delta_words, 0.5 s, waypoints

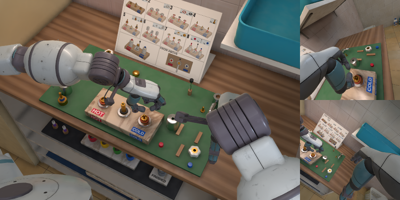R 168 678 403, 0 100 0, 39 0 92, 119, tips 21 -14 152, 30 130 154, 6 130 155. L -19 934 651, 5 100 0, -99 5 -16, 3, tips 24 -41 133, 27 -74 135, 9 -54 85. Base. Camera 1043, -1 80 60, 100 1 0

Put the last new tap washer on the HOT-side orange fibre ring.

R right 1 down 1 away 1t500500500 L right 133 down 11 away 42 tipnear 1 ccw 34 tipleft 2 close 1t500500500i500501500m500500507 B500500500
